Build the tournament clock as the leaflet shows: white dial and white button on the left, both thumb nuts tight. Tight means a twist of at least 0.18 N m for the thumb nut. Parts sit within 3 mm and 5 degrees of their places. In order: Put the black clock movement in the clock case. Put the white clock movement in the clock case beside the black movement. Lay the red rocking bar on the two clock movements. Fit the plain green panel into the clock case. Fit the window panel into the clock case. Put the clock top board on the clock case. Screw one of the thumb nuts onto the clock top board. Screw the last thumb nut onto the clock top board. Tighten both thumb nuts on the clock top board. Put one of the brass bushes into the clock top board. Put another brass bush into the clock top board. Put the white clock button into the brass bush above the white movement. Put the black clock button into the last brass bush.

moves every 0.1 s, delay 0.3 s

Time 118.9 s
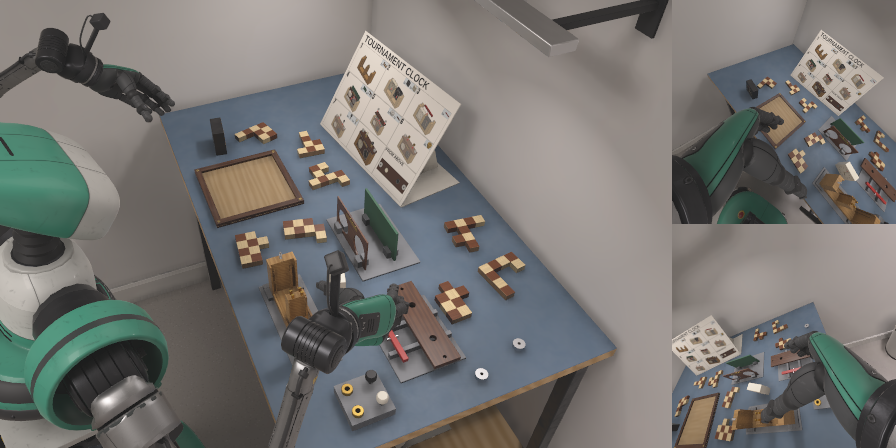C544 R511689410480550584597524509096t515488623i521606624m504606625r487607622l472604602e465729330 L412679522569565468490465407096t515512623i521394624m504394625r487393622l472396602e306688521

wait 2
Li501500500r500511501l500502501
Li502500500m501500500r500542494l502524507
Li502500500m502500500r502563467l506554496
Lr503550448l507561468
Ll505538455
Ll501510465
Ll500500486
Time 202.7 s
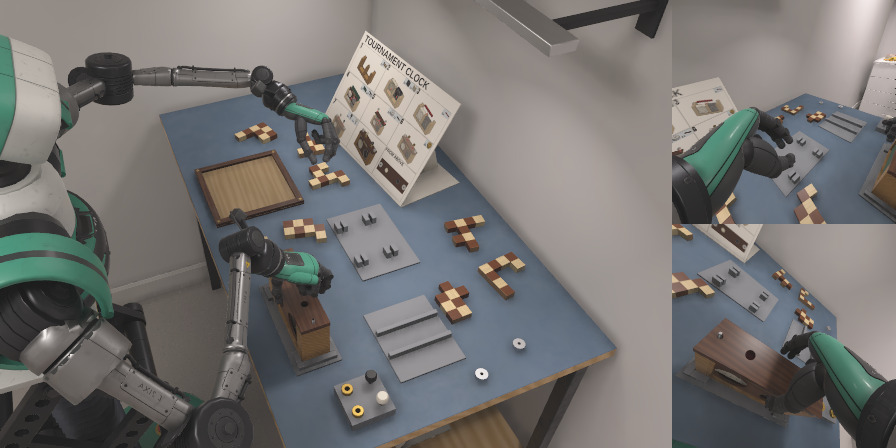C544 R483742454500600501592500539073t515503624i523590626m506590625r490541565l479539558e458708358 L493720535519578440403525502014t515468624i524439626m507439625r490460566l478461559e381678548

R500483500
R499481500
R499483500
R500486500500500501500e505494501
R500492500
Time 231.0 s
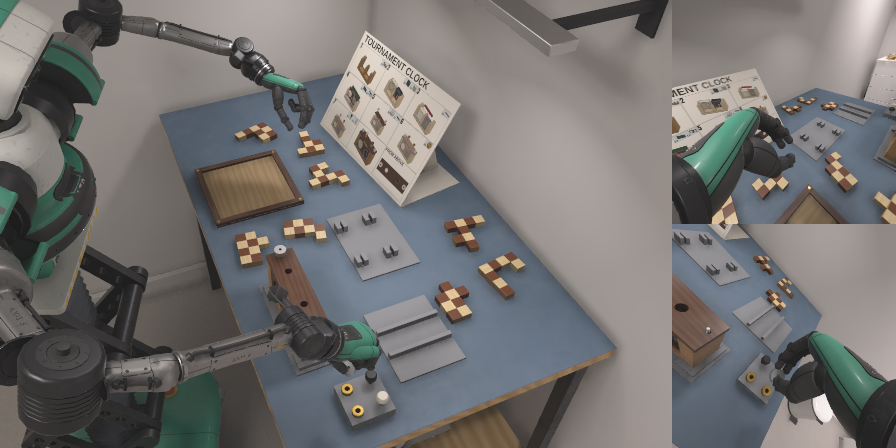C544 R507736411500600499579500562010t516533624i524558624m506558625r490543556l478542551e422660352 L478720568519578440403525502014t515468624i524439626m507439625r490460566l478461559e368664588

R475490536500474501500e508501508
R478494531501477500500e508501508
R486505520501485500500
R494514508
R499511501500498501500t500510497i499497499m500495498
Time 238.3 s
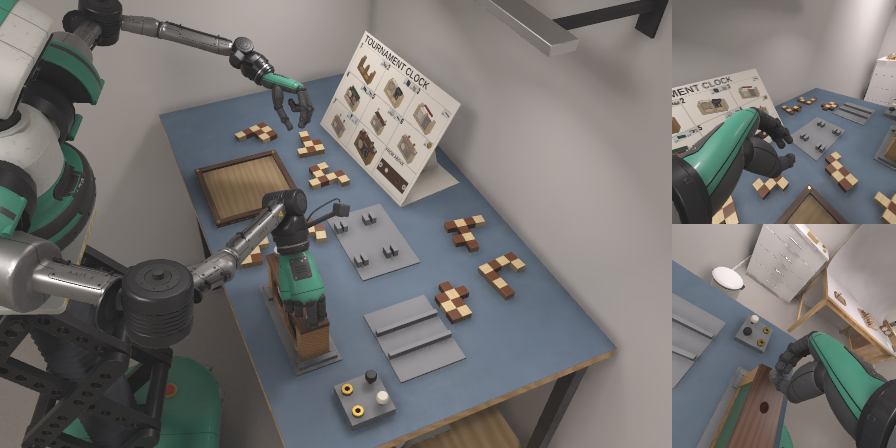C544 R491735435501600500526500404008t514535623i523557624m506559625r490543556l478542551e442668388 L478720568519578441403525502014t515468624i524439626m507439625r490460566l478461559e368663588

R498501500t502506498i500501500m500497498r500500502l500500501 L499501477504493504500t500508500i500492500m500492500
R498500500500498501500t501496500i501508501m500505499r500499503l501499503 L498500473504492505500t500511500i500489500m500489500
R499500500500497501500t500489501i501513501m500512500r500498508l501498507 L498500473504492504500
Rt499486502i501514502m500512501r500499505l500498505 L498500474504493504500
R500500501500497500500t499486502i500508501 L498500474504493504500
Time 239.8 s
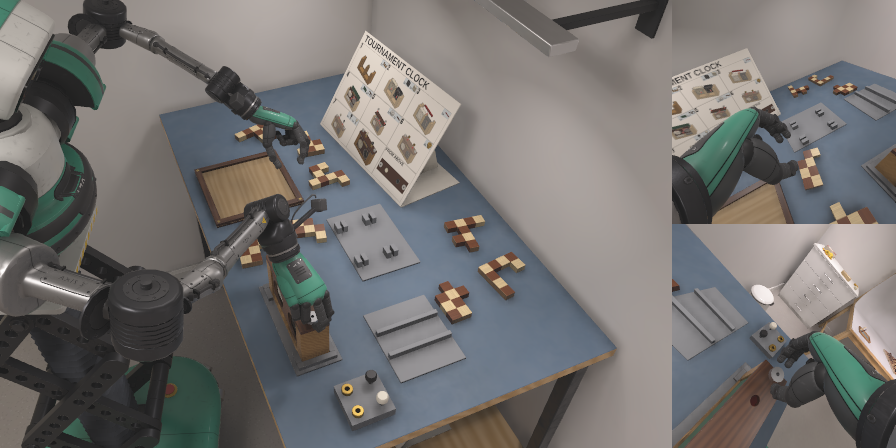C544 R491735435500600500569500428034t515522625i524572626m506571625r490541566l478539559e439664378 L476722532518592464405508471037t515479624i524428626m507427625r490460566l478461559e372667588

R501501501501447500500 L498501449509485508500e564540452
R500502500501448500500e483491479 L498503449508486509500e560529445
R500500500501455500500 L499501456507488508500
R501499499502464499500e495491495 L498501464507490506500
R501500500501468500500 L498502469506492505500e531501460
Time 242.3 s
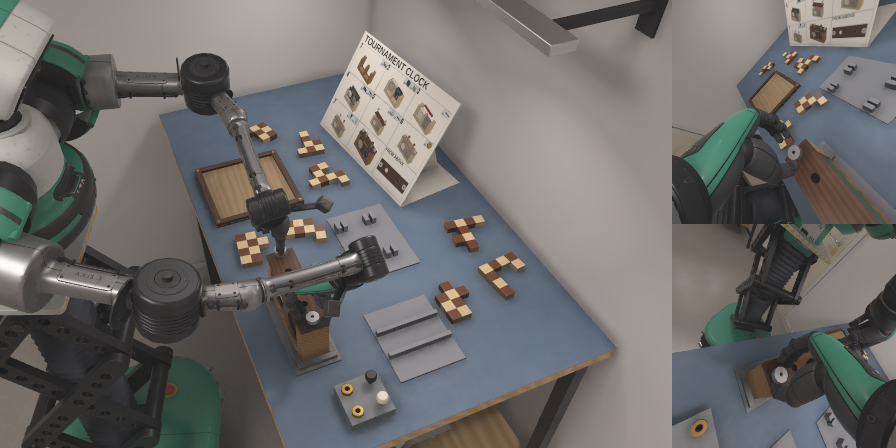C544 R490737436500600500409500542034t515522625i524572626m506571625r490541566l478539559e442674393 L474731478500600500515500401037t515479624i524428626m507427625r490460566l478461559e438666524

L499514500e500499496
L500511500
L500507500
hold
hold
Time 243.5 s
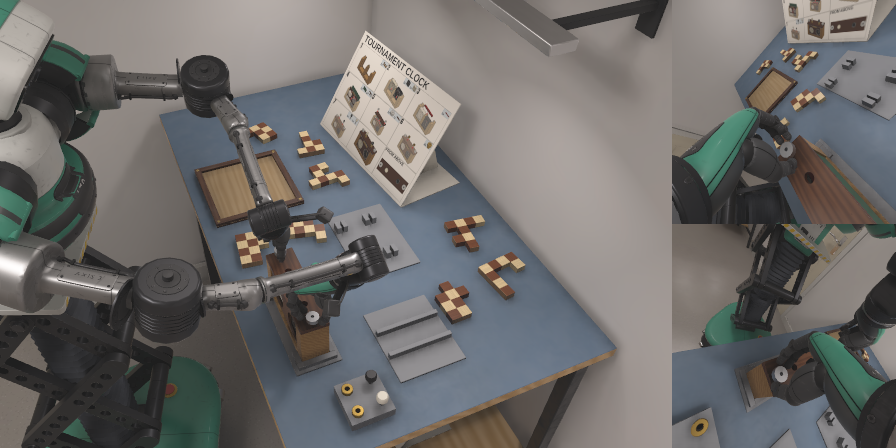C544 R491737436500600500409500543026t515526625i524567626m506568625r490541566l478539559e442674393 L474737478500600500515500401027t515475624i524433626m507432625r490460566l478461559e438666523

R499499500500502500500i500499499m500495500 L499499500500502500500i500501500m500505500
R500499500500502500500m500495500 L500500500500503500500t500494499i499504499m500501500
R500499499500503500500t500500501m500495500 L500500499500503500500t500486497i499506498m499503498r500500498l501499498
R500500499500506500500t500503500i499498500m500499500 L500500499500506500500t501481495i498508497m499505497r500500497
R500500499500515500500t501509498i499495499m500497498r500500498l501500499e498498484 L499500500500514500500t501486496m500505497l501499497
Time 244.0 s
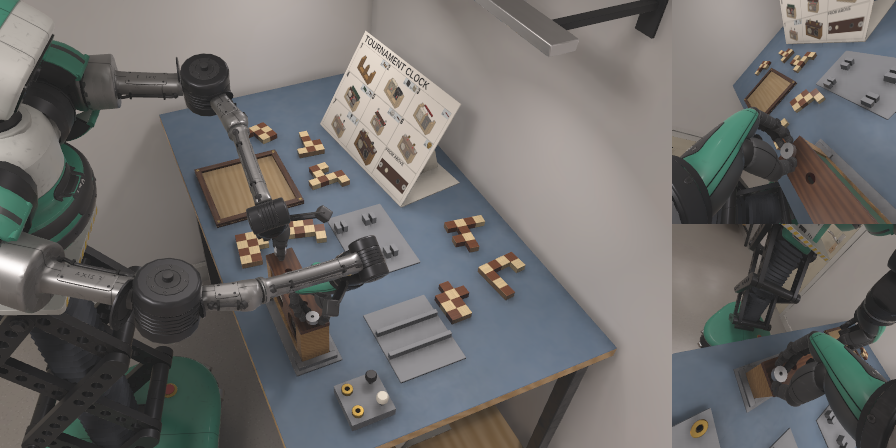C544 R490738436500600500411500545021t515526624i524562626m506561625r490541566l478539559e442674392 L473737479500600500513500401021t516474625i524439626m507438626r490460566l478461559e438666523

R501500499500525500500t501513496i499493498m500494496r500500497l501500497 L499500500500525501500m500504498r500500497
R501500499500537500500t502515496i499492498m500492496 L499500500500537501500r500500497l500500498e498485516
R501500499501547500500t502515496i499491497m500491496r500500497l501500497 L499500500500547500500t500486496l500500498
R500499498501552499500r500500497e476497446 L499500501500552500500t500485496i499510497m500505498r500500497l500500498
R500499498501553499500l500500498 L499500501500553501500t500483495m500506498l500499498
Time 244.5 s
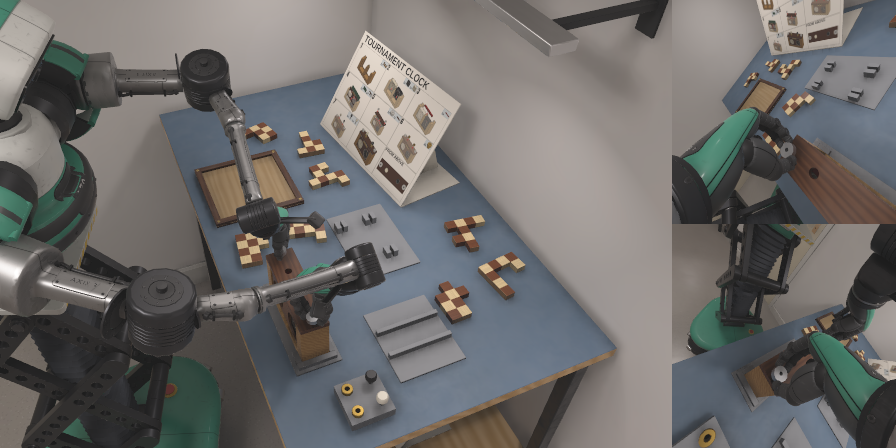C544 R491738436500600499422500563018t514528624i524562625m506560625r490541564l479539558e441673386 L474737478500600500491499400018t516472624i524438626m506438625r490460563l479460556e438664526

R501499498501552500500t503515496r500500497l500500498 L498501501500552501500t500482495i498511497r500499497l500499498e487482534
R500499498501550500500 L498501501500550500500l500499498
R500499498501545500500r500501497l500501498e484482477 L498501501500545500500r500499498
R499500498501539499500 L498501501500539500500
R499500498500536499500 L499501501499536501500t499484495i498513496m500507497r500499499l500499499e484493526
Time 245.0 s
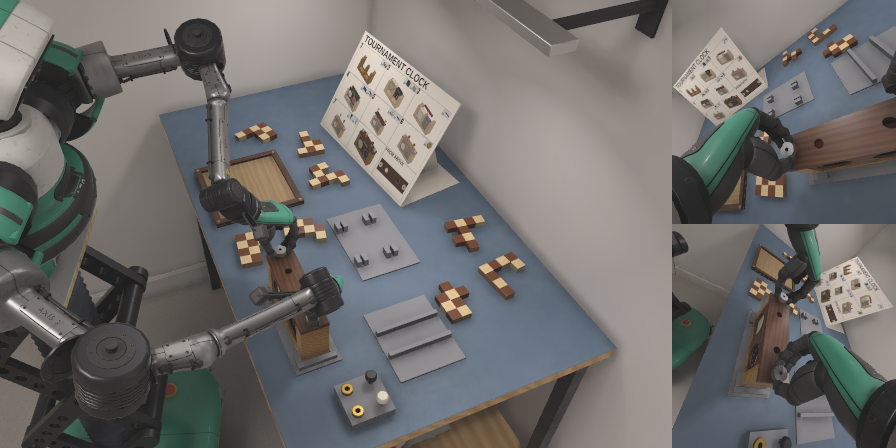C544 R491738436500600499502501600017t514529624i524561625m507560625r490540560l479539554e429671361 L474737478499600500415499448018t516471624i524438626m506439625r490459559l478459553e434655541

R499500499500535500500r499501498l500501499e495494495 L499501501499536501500
R499500499500535500500 L499501501499536501500
R499500499500535500500 L499501501500535501500r499499499
R499500499500531500500 L499502501500530501500
R500499500500526499500 L499502502499525501500e496485500
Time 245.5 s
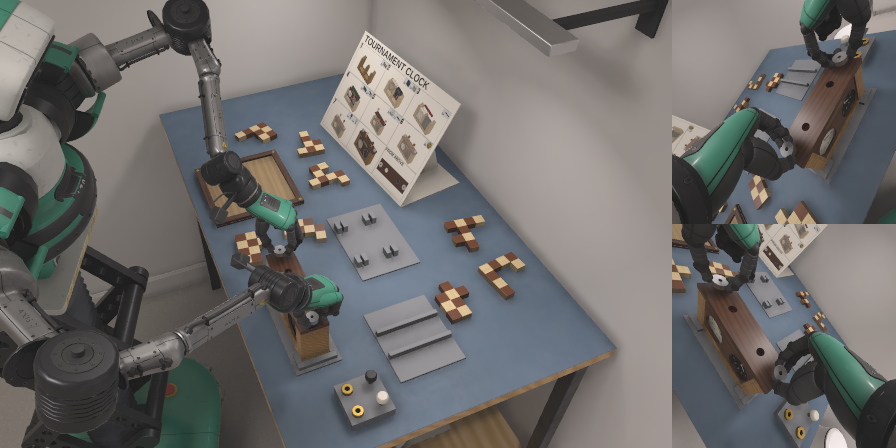C544 R491738435500600500569501573017t515529624i524561625m507560625r490542557l478541552e424664354 L474737478500600501402500520018t516470624i524437626m507438625r490458557l478458551e425650556

R500500500500523499500 L499502502499523501500e500476490
R499500500500522500500t502509498i498493498m499495498r500501499l500501499 L499502502500522501500
R499499500499521500500e509500510 L499501503500521501500e503482487
R499500500499519500500 L500501502500519500500e501503500
R499500500499518500500m500496498 L500501501500518500500
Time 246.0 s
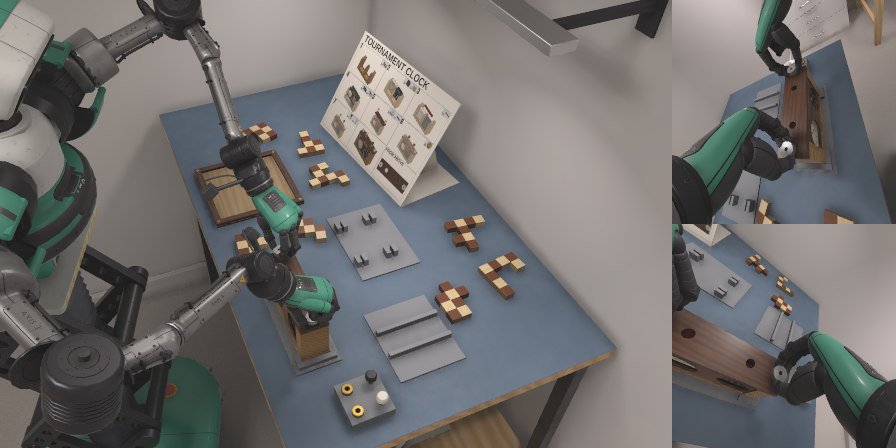C544 R491738435500600501596499527017t515529624i524561625m507559625r490542556l478541551e425667356 L473737478500600500427500568018t514470624i524438626m507437625r489457556l478458551e422642557

R499500501500518501500 L500501501500518501500e497536520
R499500501500518501500 L499501501500518501500t503484496e496539518
R499500500500517500500t501512497i499492497m500495498 L499501501500518501500
R499500500499523500500t502514496i499491497m499494497 L499501500500524501500e500540506
R499500500499536500500t502515495m499493497 L499500500500537501500
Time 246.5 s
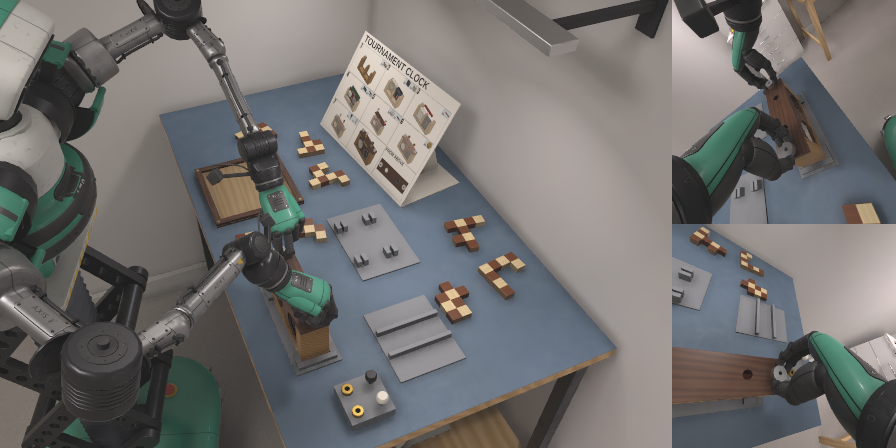C544 R491738435500600500600500491018t516528624i524562625m506559625r490543555l478542550e429668361 L473737478501600501456500590018t514470624i524438626m507437625r489457556l478458551e422646559

R499500501500546500500t501510497i498494498m500496499e519507537 L500501502500547501500t503482494i498511496m499507497
R499500501500550500500t502512497i498493498m500496499 L501501501499552501500
R499500501499547501500t502513496i498491497m500495498 L500500500499549501500
R498500501500538501500t502515496m500494497 L500500500500538501500
R498500501500526500500e506501520 L500499500500526500500
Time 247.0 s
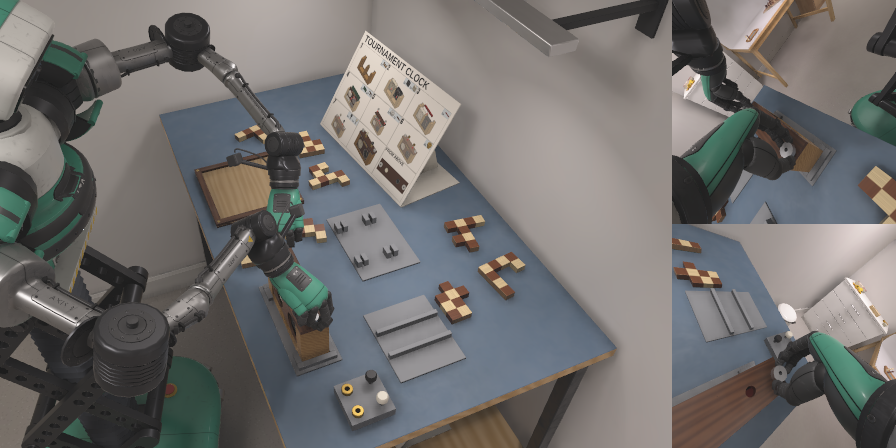C544 R491738435501600501579500439017t515528624i524561625m506559625r490543555l478542550e436671373 L473737479501600501512499599018t514471625i524439626m506438625r489457556l478458551e424664559

R499500501500512500500i498490497 L500499500500513500500t501488497i499510497m500505499
Rt502513496i498491497m500495498 Li499509497m500504499
Rt501510498i499493498m500497499 Lt501488497
hold
Rt501512497i499491497m499495498
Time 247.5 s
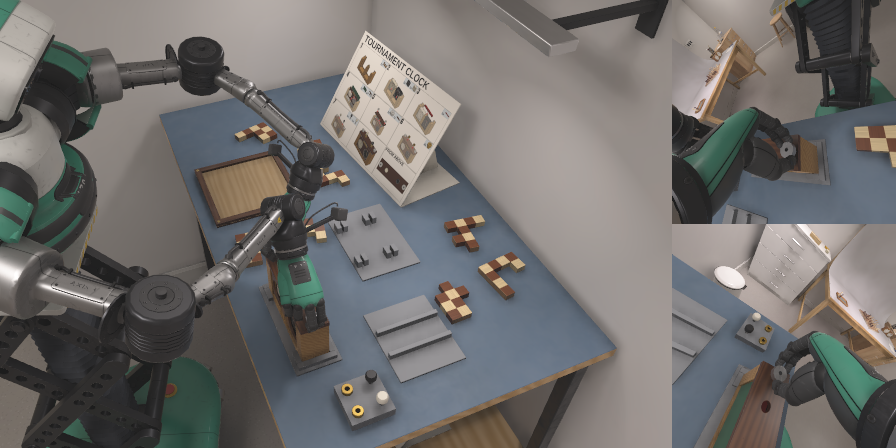C544 R490738435500600500532500405017t515528624i524561625m506559625r490543555l478542550e441674386 L473737479500600499567500574018t515471624i524438626m506438625r489457556l478458551e431669546

Rt501511497i498492497m499496498 Lt501489497i499508497m500503498
Rt500505499i499497499m500498499 L500500500500499500500t500496499i499503499m500501499
R500500500500499500500t500499500i500501500m501500500 Lt500501500i500499500m500499500
R500499500500497500500t500498500i500501500m501501500 L499499500500497500500t500501500i500499500
R500499500500495500500t500498500i500501500m500502500 L499499500500495500500t500502500i500498500m500498500
R500499500500488500500t500498500i500502500m500503500 L500499500500488500500t500502500i500498500m500498500e495495510
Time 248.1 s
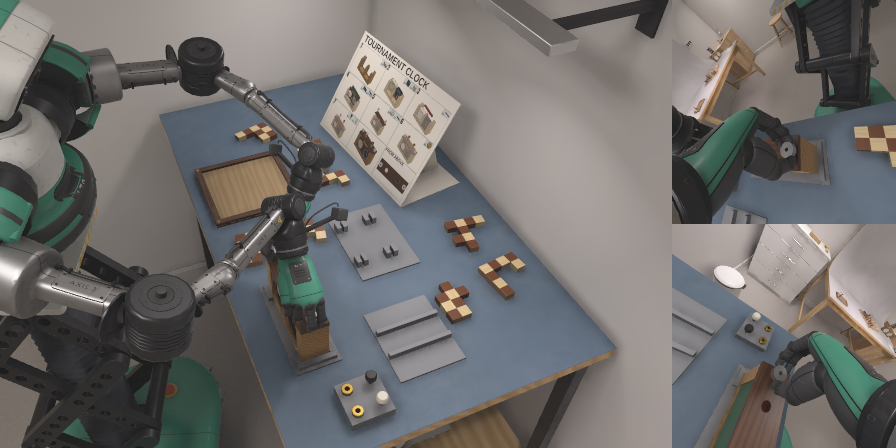C544 R490738435500600500532500405018t515528624i524562625m506560625r490543555l478542550e441674386 L473737479500600500566500575019t515472624i524438626m506438625r489457556l478458551e431669546

R500498499500478500500t500496500i500505500m500505500r500500501 L500499500500478500500t500504500i500495500m500495500r500500501
R501497499500465500500t500494500i500508500m500510500r500499502l500499501 L499498500501465500500t500506500i500492500m500492500r500501502l500501501
R501497499500455500500t500497500r500498506l501498505e488487465 L498498500500454500500t500503500r500502506l501502505e479487534
R500498500500453500500r500499504l501498507 L499498500500452499500r500501504l500502504
R500498500500457500500r500499506l501498505 L499499500500455499500l501502505e485477520
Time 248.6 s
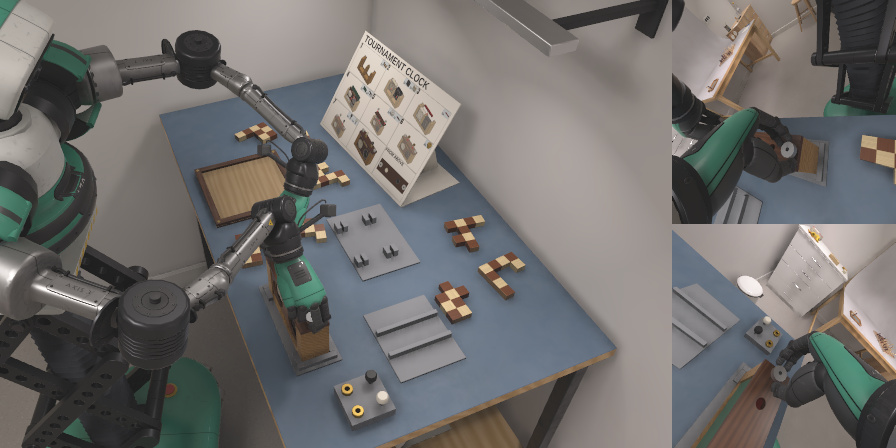C544 R490737435500600500556500417027t515524624i524567625m507565625r490543556l478542550e440673382 L474737479500600500545500589028t515476625i524433626m506433625r490457556l478458551e429668551

R500499499501461499500r500499505l500500503 L499500499500459499500r501502503l501501504e490470511
R501500499501466499500l500500502 L500499500499465500500r501502504l501500504
R501500499501471500500r500500502e486494480 L500499501499470500500l500500502
R501499500501473500500r500500501e492495490 L499500501500473500500r500500502l500500501e499485498
R500499500501472500500r500500501l501500501 L498500499500472500500e496510506
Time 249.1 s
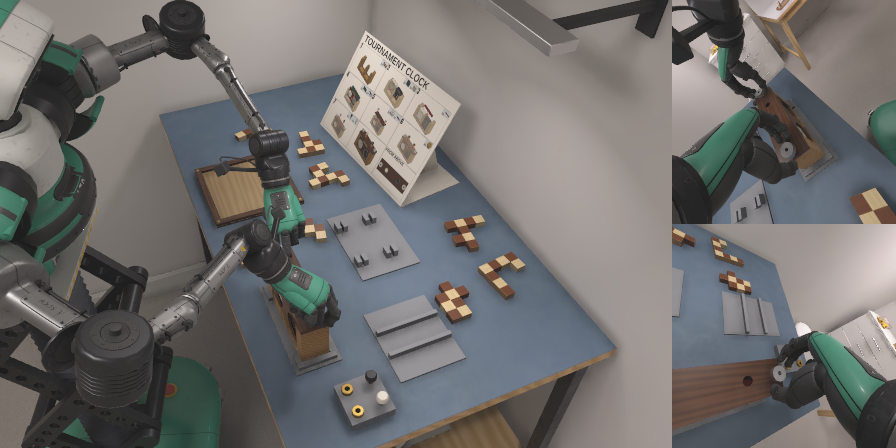C544 R491737435500600500598500481035t515522624i524572625m506572625r490540564l478540558e432668365 L473737478500600501466499594036t515478625i524428626m506428625r490460563l479461558e421657563

R499500500500467500500 L499501499500466500500r499499501e496529509
R501498500500463500500 L502499500500461499500e500529503
R501499500501463500500l500499500e494489493 L502498500500461499500
R501500499501465500500 L501499499501463499500
R502499499501467500500 L502499500501465499500
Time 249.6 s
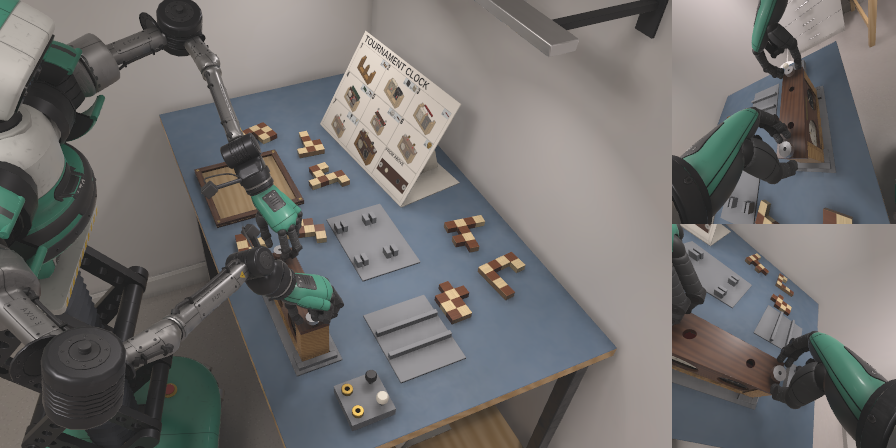C544 R491737435500600499593500537035t515522624i524572625m506572625r490540566l479540559e426665356 L473736478499600500421499561036t515478625i524428626m506428625r490460566l479461559e419656565

R502500500501467500500 L501500500501465500500
R501499501500466500500 L500500500501464500500
R500500500500465500500e505524508 L500500500501464500500e518507473
R500500500500461500500 L500500500501460500500
R499501500500454500500 L500501500501453500500e520505460
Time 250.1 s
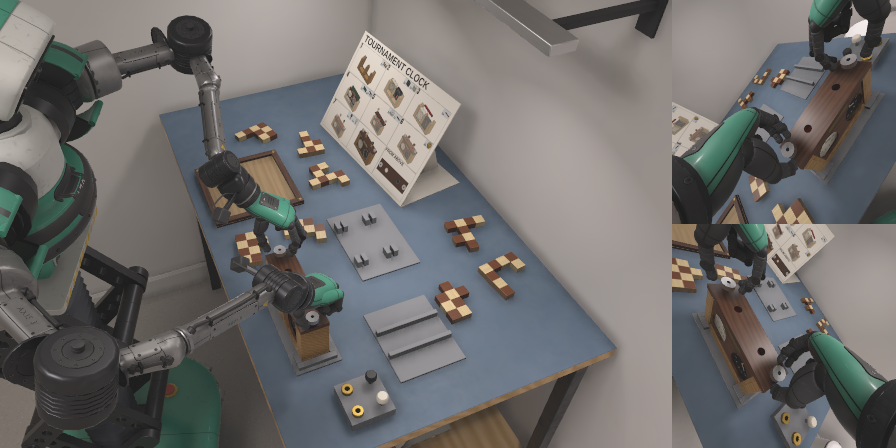C544 R491737435500600500552500585035t515522624i524572625m506572625r490540566l479539559e425663355 L473736478500600500400500498036t515478625i524428626m506428625r490460566l478461559e424664559

R499500501500449500500 L501500500501449500500
R499500502500447500500 L501500500501447501500e516503456
R499501502500447500500 L499501500501446501500e514490456
R499501501499447500500 L499501501501446501500e511484458
R499501501499453500500 L500500500501452500500
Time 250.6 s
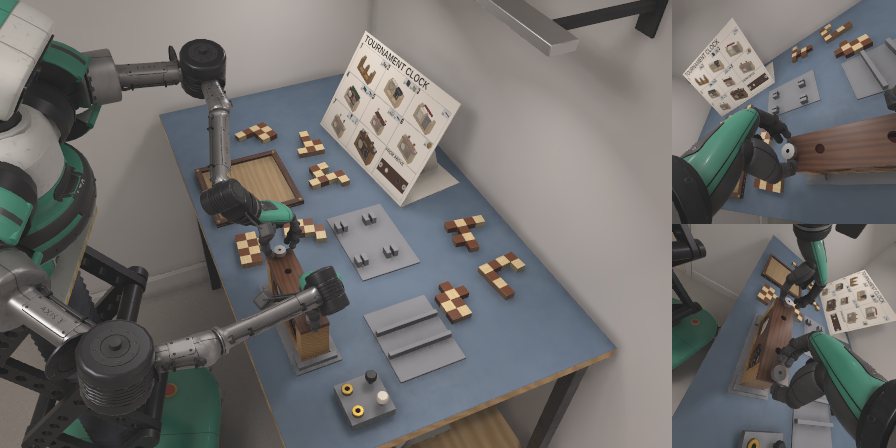C544 R491737435500600500473500596035t515522624i524572625m506572625r490540566l479539559e431672365 L474736478500600499434500425036t515478625i524428626m506428625r490460566l478461559e433668542

R499501501498464500500e512495544 L500500500500463500500e504504480
R500501500498477500500 L498502500500477501500
L499500500500490501500e501498494
R500500499499497499500
hold
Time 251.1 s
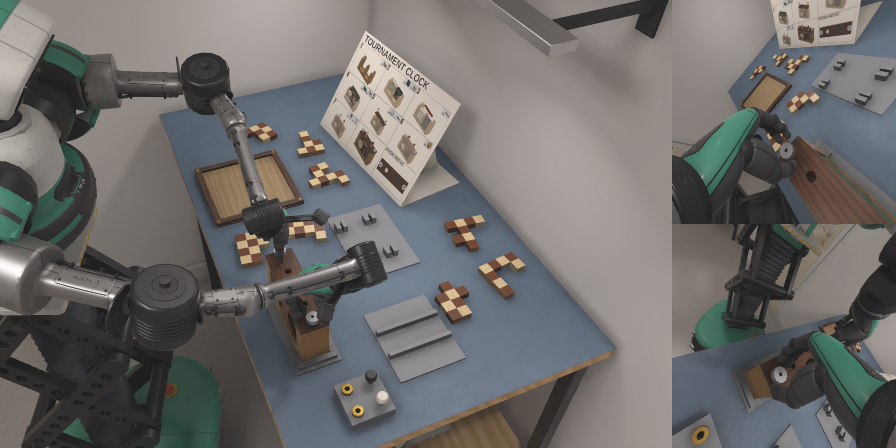C544 R490738436499600501412499547035t515522624i524572625m506572625r490540566l479539559e442673390 L474737479501600500511500401036t515478625i524428626m506428625r490460566l478461559e438666524

R500500499499500500500
hold
hold
hold
hold
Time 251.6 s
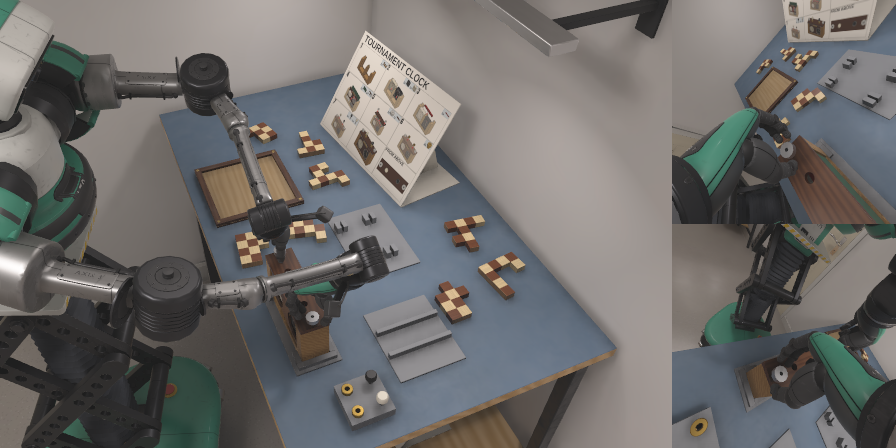C544 R491738436500600500409500542035t515522624i524572625m506572625r490540566l479539559e443673393 L473737478500600500515500401036t515478625i524428626m506428625r490460566l478461559e438666523

R499500499
hold
hold
hold
R500499501t500504500i500495500m500495500 L500500500t500494500i500507499m501504500
L500500499500500499500
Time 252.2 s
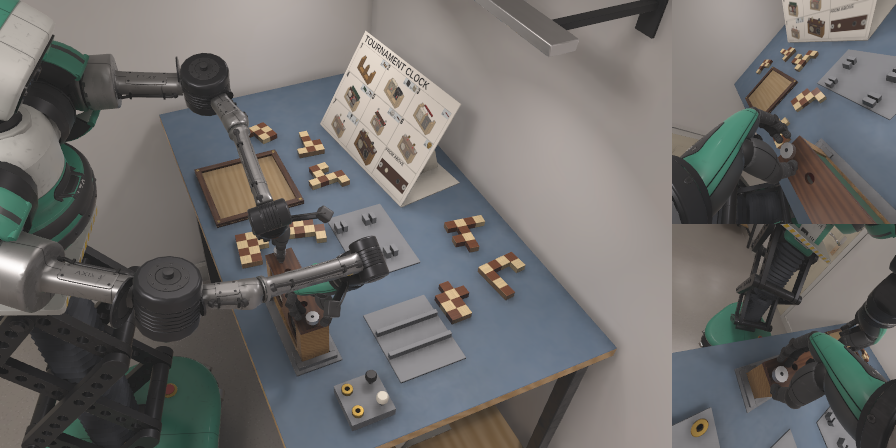C544 R490738436500600500409500542035t515522624i524572625m506572625r490540566l479539559e443673393 L473737478500600500515500401036t515478625i524428626m506428625r490460566l478461559e438666523

R500499501500501500500t500504500i500495500m500495500 L500500499500501499500t500495500i500506500m500504500
Rt500503500i500494500m500495500 Lt500495500i500504500m500505500
R500499500500501500500t500503500m500495500 Lt500495500i500504500
Rt500500501i499494500m500495500 L500500501500501500500t500500499i500505500m500505500
R499500500500502499500t500498500i499494500m500495500 L500500501500502500500t500501499i499500500m500505500
Ri500499500m500495500 L500500500500502500500t500494499i499501500m500501500
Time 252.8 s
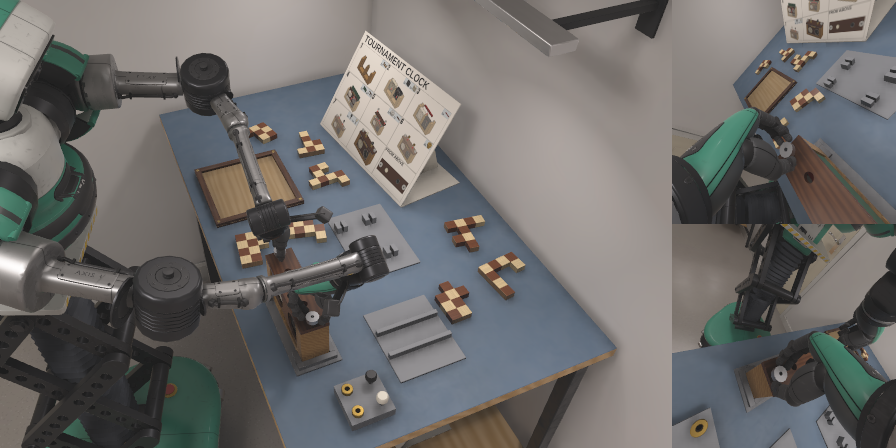C544 R491738436500600500410500543023t515526624i524565626m506565625r490540566l479539559e443673393 L474737478500600500514500401022t515472625i524436625m506434625r490460566l478461559e438665522

R500500500500503500500m500498500 L499500500500503500500t501485497i499504498m500502498r500499498l501500498
R501500500500506500500t501509499i499495499m500498499r500500499 L500500500500506500500t501483496i499506498m500503498r500500497
R501500500500515500500t501516497i499492498m499495497r500500497l501501498 L500500501501514500500i499507498m499505498l501500497
R501500500500525500500t501516496i499491497 L499499501501525500500t501483495m499506498r500500497
R501500499501537500500t502515496i498491497m500493497r500500497l501501497e488499460 L499500501500538501500t501482494i499508497r500500497l501500497e498485517
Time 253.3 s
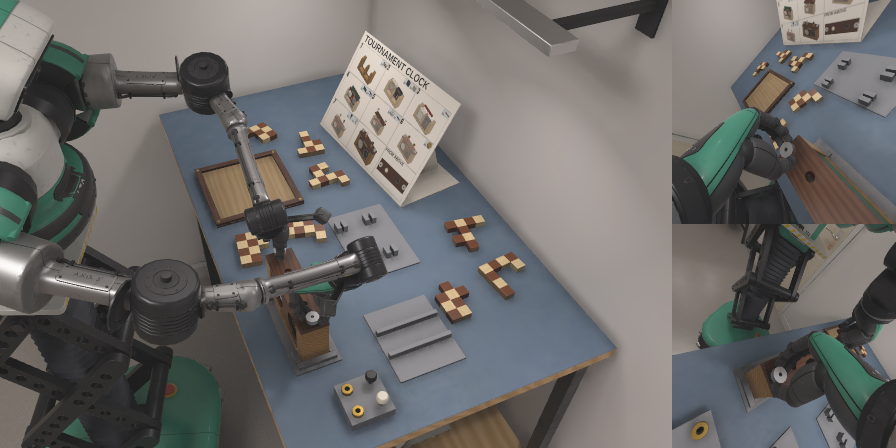C544 R490738436500600500412500547021t515525624i524562626m506560626r490540566l479539559e442673392 L473737478501600499510499400019t515471625i524437625m507436625r490460565l479461558e438665523

R501500499501547500500t503517495i498490496r500500497 L500500502500547501500t501481494i499509497m500507497r500500497
R501499499500551500500i498489496m500492496r500500497l500500498 L499500502500552500500r500499497l500500498
R501499498500552500500r500500497l500500498e475493453 L499500502500553500500i499508498r500499497l500500498e490480534
R500500498501551499500r500500497l500500498 L499500502500552501500
R500499498501550499500e478484467 L499501502500551501500m500506498r500499498l500499498e484484537
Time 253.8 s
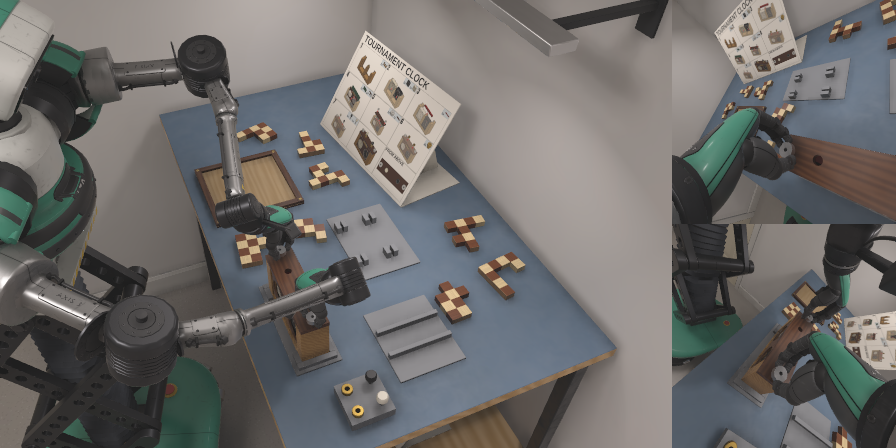C544 R491738436500600499456501590017t514529624i524561626m507560625r490540562l479540556e437673375 L474737478500600499450500414018t516470624i524438625m506437625r490460560l479461554e437660530

R500499499501544499500r500501498l500501498e485478478 L499501502500545500500
R500499499501538500500 L499500502500539500500
R500499499500534500500 L499501502500535500500t500482494i498509497r500499499l500499499e485494525
R499499500500532500500m499492497r500501498l500501498 L499501502499534500500
R499499500500532500500e499486499 L499501501499533500500
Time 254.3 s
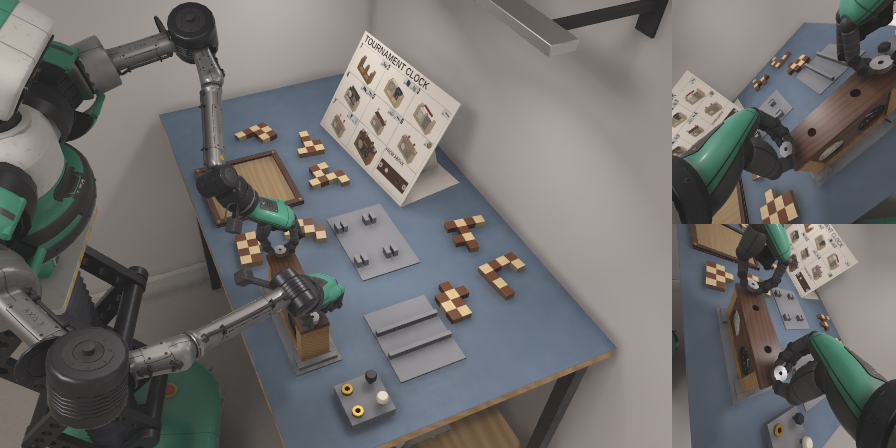C544 R491738436500600499541500591017t514529624i525561626m507560625r490540558l478541553e426666357 L474737478500600500401500485018t516470624i524438625m506437625r490459557l478460552e430651547

R499500500500532500500 L500501501500533500500t499482494r499499499l500499500
R499499500499529499500t504516495i497488496r499502499 L500501502500530501500e492488507
R499499500499525499500 L500501502500526501500
R499499500500523500500 L500501501500523500500
R499499500500522500500 L499501502500522500500e501480489
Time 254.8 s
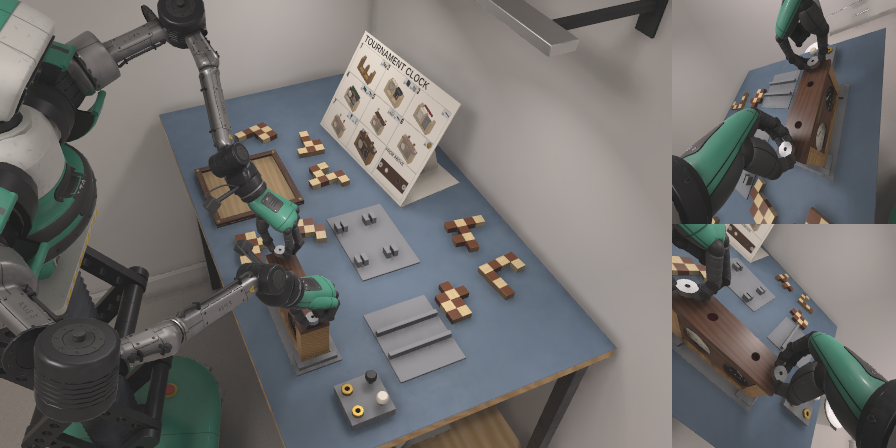C544 R491738435499600500585500552017t514529624i525561626m506560625r490542556l478542551e425659355 L473737478500600500411500545018t515469624i524438625m506436625r490458556l478458551e423648558

R499499500499521500500 L500501502500522501500e503476484
R499499500499520500500 L501501502500521501500e502488491
R499499500499519500500 L501501501500519500500
R499499501499517500500t502515496m500493497 L501501500499518500500
R499500501499517500500 L500500500499517500500e496538521
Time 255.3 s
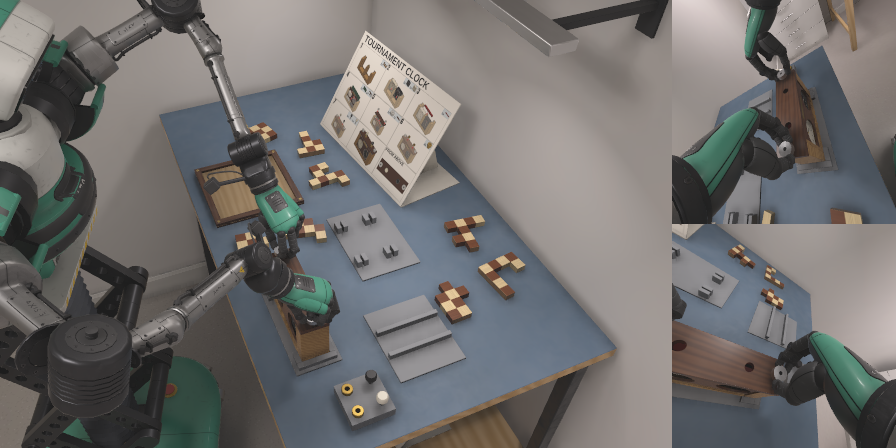C544 R491738435500600501599500514017t515529624i524561626m506560625r490543556l478542551e428661358 L473737478499600501438499578017t515469624i524438625m506436625r489457556l478458551e423638555

R499500501499517500500t502516496e509499513 L500500500499518500500
R499499500500517501500 L500500499500518500500e498535510
R499500500500525501500 L501500499500526500500e500541505
R498500500499538501500 L501500499500539500500
R498500501499547501500t502512497i498490497m500495498 L501500499499549501500
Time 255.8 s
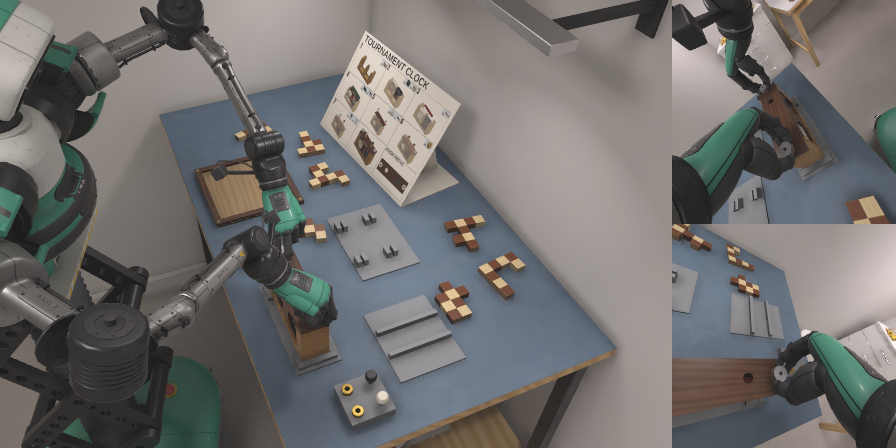C544 R491738435500600500598500481017t515529624i524561626m506560625r490543556l478542551e432663364 L473737478500600500466500594017t514469624i524438625m506436625r489457556l478458551e422651561

R499500501500551500500t502514496i498489496m500494497e517512540 L501500499499553501500
R498500501500546500500t502516495i498488496m500493497 L501499498499548500500
R498500501499536501500t502517495 L500499498500537500500t502482495m500507497
R498500501499523501500i498488496 L500499498500523501500
L500499498500511501500
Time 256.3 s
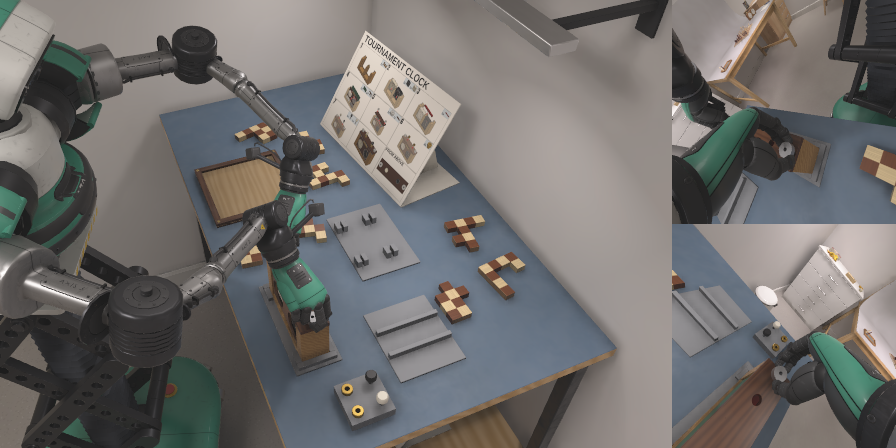C544 R491738435501600501558500419017t515529624i524561626m506560625r490543556l478542551e439667378 L473738479500600500542500591017t514470624i524439625m506436625r489457556l478458551e427667555

L500499498500503500500
hold
hold
Rt501508498i498494498m500496499 Lt500491498i499504499m500503499
R499500500500498501500t500501500i500500501m500499500 L500499498500499500500t500501500i500501500m500501500
R499500500500497501500t500499500i500501500m500501500 L500499498500497500500i500499500m500499500
